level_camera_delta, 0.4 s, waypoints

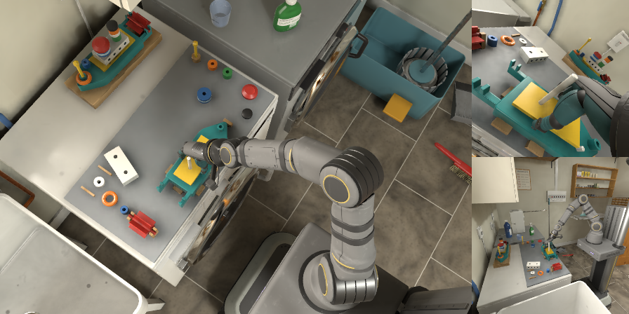R -60 1209 378, -9 99 -11, -81 0 58, 36, tips 13 4 105, 13 68 106, 5 38 52. Base. Camera 1264, 4 95 31, 100 -5 0

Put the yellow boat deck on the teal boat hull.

R500500500500500500503t500497500i501503500m500500500
